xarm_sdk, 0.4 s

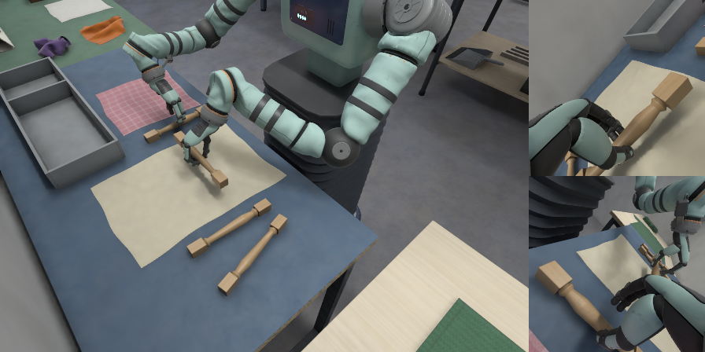R 416 -217 44, 0 0 -100, -2 100 0, 38, tips 12 14 105, 18 65 105, 4 65 106. L 468 -2 67, 0 0 -100, -100 2 0, 14, tips 13 -25 104, 17 -52 105, 3 -52 105. Base. Camera 725 559 679, -42 -50 -75, -76 65 0
right.set_servo_cartesian([415.9, -216.6, 43.5, -179.9, 0.1, -178.8])
right.set_gripper_position(404)
right.move_thumb(12.3, 13.9, 104.7)
right.move_index(17.7, 64.8, 105.3)
right.move_middle(3.5, 64.7, 105.5)
left.set_servo_cartesian([468.2, -1.9, 67.2, 180.0, 0.1, -91.1])
left.set_gripper_position(152)
left.move_thumb(12.5, -24.9, 104.1)
left.move_index(17.2, -52.0, 105.3)
left.move_middle(3.3, -51.9, 105.3)
base.move(0.0, 0.0, 0.0)

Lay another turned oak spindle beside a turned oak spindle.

right.set_servo_cartesian([415.1, -218.5, 20.9, -179.8, 0.1, -178.8])
right.set_gripper_position(393)
right.move_thumb(12.3, 15.4, 104.7)
right.move_index(17.7, 63.3, 105.3)
right.move_middle(3.5, 63.2, 105.5)
left.set_servo_cartesian([469.5, -1.4, 38.3, 180.0, 0.1, -91.1])
left.set_gripper_position(0)
left.move_thumb(13.8, -39.5, 99.8)
left.move_index(16.8, -42.8, 101.7)
left.move_middle(3.3, -46.9, 102.3)
